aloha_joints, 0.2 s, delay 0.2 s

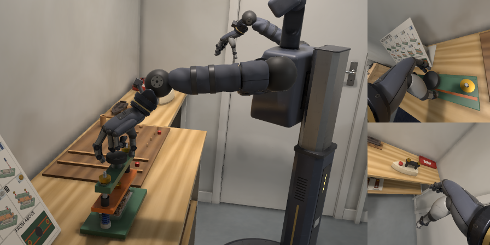R joints 90 66 -62 107 -105 88 -142, 539 -324 279, 0 0 -100, 100 1 0, 96, tips 15 -12 123, 21 106 124, 4 106 125, -13 107 122, -28 104 102. L joints 68 138 -81 99 83 -49 38, 148 756 178, 2 0 -100, -41 -91 -1, 66, tips 15 -6 125, 24 -87 125, 6 -87 125, -10 -40 63, -21 -39 57. Torso joints 673. Base. Camera -587 1397 621, 59 -74 -33, -77 -64 6
[1.189, 2.400, -1.412, 1.736, 1.455, -0.859, 0.660, 0.68, 0.015, -0.006, 0.125, 0.024, -0.087, 0.125, 0.006, -0.087, 0.125, -0.010, -0.040, 0.063, -0.021, -0.039, 0.057, 1.574, 1.144, -1.086, 1.874, -1.839, 1.538, -2.476, 1.00, 0.015, -0.012, 0.123, 0.021, 0.106, 0.124, 0.004, 0.106, 0.125, -0.013, 0.107, 0.122, -0.028, 0.104, 0.102, 0.673, 0.000, 0.000, 0.000]

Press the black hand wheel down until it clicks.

[1.186, 2.401, -1.401, 1.734, 1.462, -0.867, 0.655, 0.68, 0.015, -0.006, 0.125, 0.024, -0.087, 0.125, 0.006, -0.087, 0.125, -0.010, -0.041, 0.066, -0.021, -0.039, 0.059, 1.574, 1.144, -1.086, 1.874, -1.839, 1.538, -2.476, 1.00, 0.015, -0.012, 0.123, 0.021, 0.106, 0.124, 0.004, 0.106, 0.125, -0.013, 0.107, 0.122, -0.028, 0.104, 0.102, 0.673, 0.000, 0.000, 0.000]
